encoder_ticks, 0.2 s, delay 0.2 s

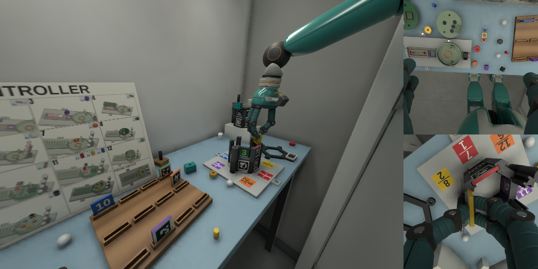R joints 72 104 -84 103 106 -63 -50, 370 -499 129, 4 8 -100, 49 87 8, 0, tips 0 -7 145, 12 8 146, -12 8 146. L joints 121 64 -89 107 -64 86 -25, 415 143 322, 0 0 -100, 0 -100 0, 126, tips 0 75 145, 12 -74 147, -12 -74 147. Torso joints 478. Base. Head -42 21. Camera 177 -62 291, 69 -63 -36, -67 -74 0
2870,3236,1094,3218,3252,1335,1478,0,0,-7,145,12,8,146,-12,8,146,3419,2776,1033,3265,1323,3025,1769,126,0,75,145,12,-74,147,-12,-74,147,478,0,0,2048,1570,2287

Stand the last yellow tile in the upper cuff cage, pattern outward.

2859,3228,1090,3215,3247,1351,1479,0,0,23,125,12,-18,131,-12,-18,131,3419,2776,1033,3265,1323,3025,1769,126,0,75,145,12,-74,147,-12,-74,147,478,0,0,2048,1570,2287
